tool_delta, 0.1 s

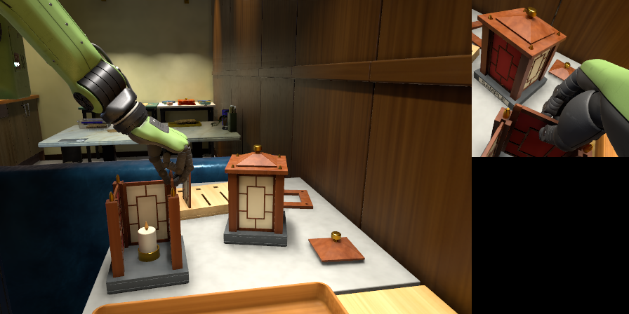R -132 206 642, -1 98 21, 98 -3 19, 0, tips 15 40 124, 23 54 125, 6 55 125, -10 43 56. Base. Camera 402, 0 25 97, 100 0 0

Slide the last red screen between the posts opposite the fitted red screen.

R495499521500500500499t502515495i498492496m499493496r500500500
